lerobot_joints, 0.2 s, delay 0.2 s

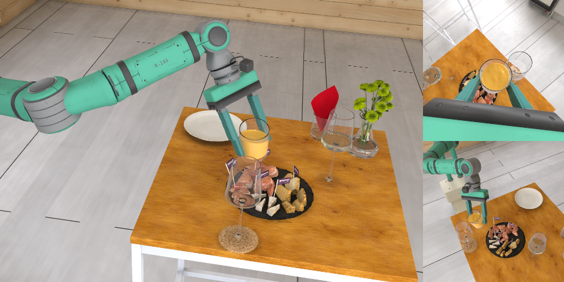R joints 37 103 -75 71 74 -92 -99, 858 -92 232, 45 -18 -88, -71 -67 -22, 70. Camera 890 -1246 947, -10 84 -53, 99 15 6
{"j1.pos": 37.5, "j2.pos": 102.9, "j3.pos": -75.1, "j4.pos": 70.7, "j5.pos": 73.6, "j6.pos": -91.8, "j7.pos": -98.7, "grip.pos": 55}

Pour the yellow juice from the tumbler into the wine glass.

{"j1.pos": 37.7, "j2.pos": 103.0, "j3.pos": -75.1, "j4.pos": 70.5, "j5.pos": 73.9, "j6.pos": -91.8, "j7.pos": -98.9, "grip.pos": 49}
